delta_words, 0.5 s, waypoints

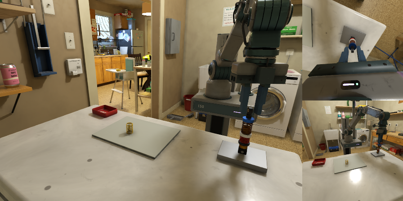R 262 157 420, 0 100 0, 99 0 -10, 26. Camera 307, 0 30 95, 100 0 0

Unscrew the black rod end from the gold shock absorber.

R right 0 ccw 4 close 26
